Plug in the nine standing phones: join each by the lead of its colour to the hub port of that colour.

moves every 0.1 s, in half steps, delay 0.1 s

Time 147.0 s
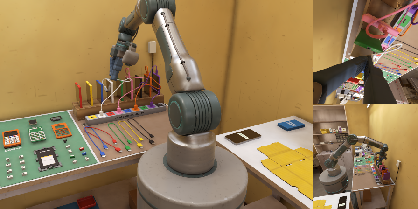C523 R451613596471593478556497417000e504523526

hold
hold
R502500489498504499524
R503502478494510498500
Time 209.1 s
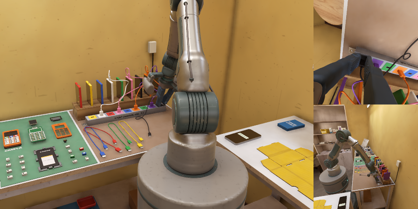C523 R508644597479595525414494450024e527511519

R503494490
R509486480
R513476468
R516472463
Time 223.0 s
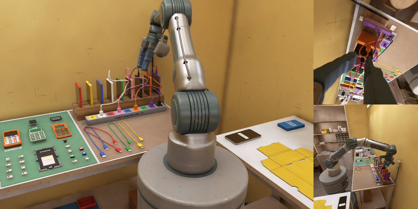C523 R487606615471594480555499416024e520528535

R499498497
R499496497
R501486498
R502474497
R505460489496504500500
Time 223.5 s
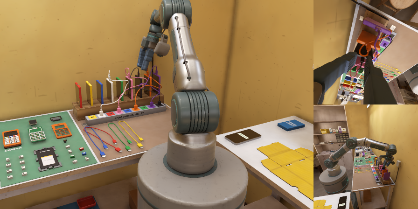C523 R487604615471594480555499416024e520528534

R504456476492508497500
R502464456485516493500
R497478438481522489500
R497492426478528486500
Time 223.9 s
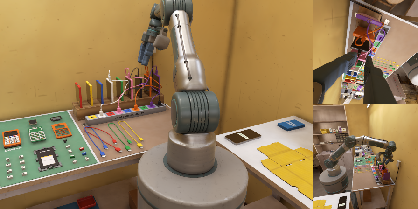C523 R488598607473593475546489412024e520523530

R498498420477528483500
R497500418477528482500
R496498419476528482500
R496498421478528480500
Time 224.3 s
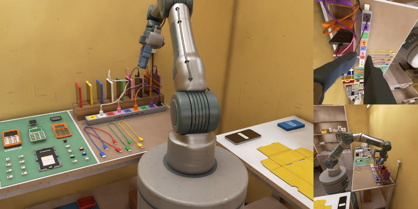C523 R487598591478591465525471408024e519516523

R497498420479526480500
R497500419480524480500
R498502420481524479500
R498510424480524478500
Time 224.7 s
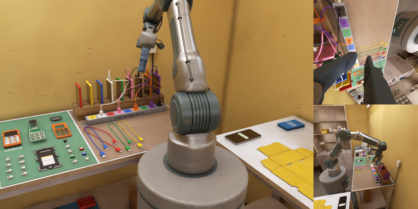C523 R486598576484588456502456410024e517510516

R498518428479524477500
R498526434478522476500
R499532436478520473500
R498538437478520471500
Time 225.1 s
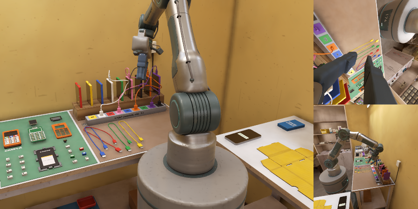C523 R486604562491583445480445419024e515509514

R500538436479520472500
R501536438480518472500
R500536437481518470500
R499538439481516468500
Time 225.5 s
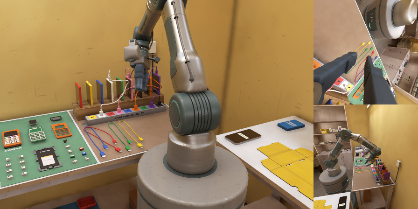C523 R485612549499576435458441432024e511511516

R499538439482514468500
R500538438483514468500
R500536437484514466500
R500536439487510464500
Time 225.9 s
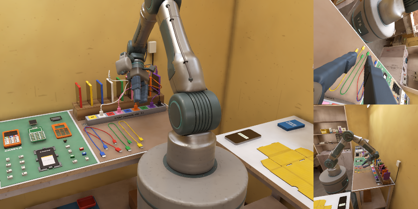C523 R485620537509566425437445444024e506515518

R501536440487508462500
R501536439488508461500
R502538438487508462500
R501536440489504463500
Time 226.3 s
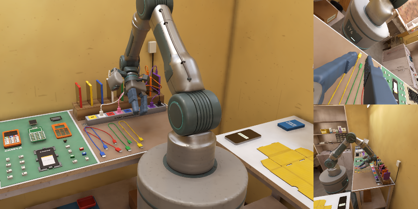C523 R485628525521555419421460453024e499521522

R501538443491502461500
R500540448493502462500
R501544451493502461500
R503544458495500464500
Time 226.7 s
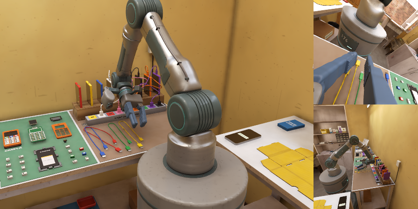C523 R485636514533542416413480456024e490529525

R503540463497498466500
R503530472499500476500
R502520481500500484500
R501508491
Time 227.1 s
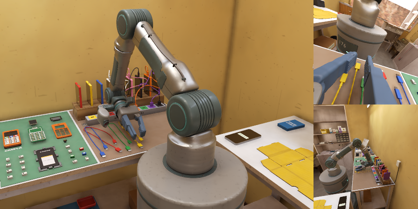C523 R485643509541533415411497455024e483538527

hold
R501498498
R503498499500500500500
hold
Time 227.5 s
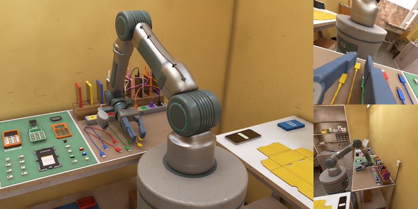C523 R485644508542533415411498455024e482538527

hold
R509510496500500500497
R516522496
R514526496
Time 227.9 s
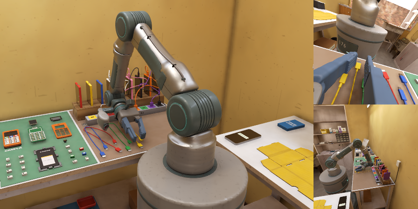C523 R486646508542532415411498455021e482540528

R508520498
R504514498
R503510499
R501506498
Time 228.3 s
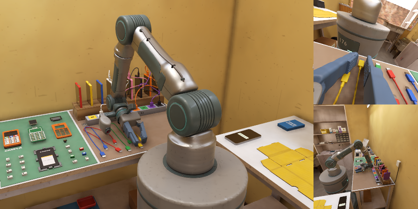C523 R487650508542532415411498455021e482543530

hold
hold
R501500498502500501479
hold
hold
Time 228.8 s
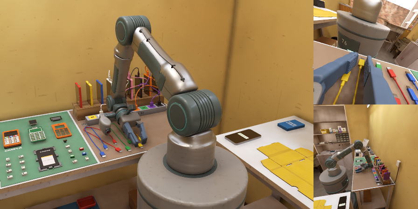C523 R487650508542532415411498455014e482543530

hold
hold
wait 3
R501494498
R501486498
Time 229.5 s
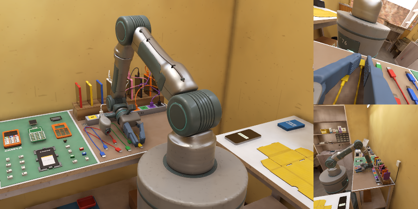C523 R487650508542533415411498455013e482543530

R500474500503498502500
R496466502508498502500
R489466510518496506500
R483470518524494510500
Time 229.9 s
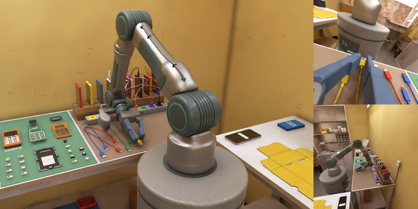C523 R486644509542538418411499454013e483535526

R477474524532494513500
R475476525534494512500
R474478527536494513500
R474478527535494515500
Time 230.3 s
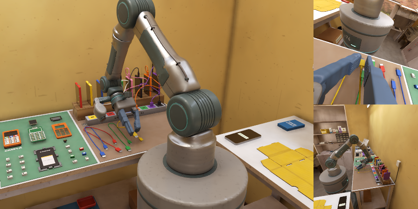C523 R480640514542559431413503450013e486523516

R472478526534494516500
R472478526533496515500
R471478528533496516500
R471478527532496516500
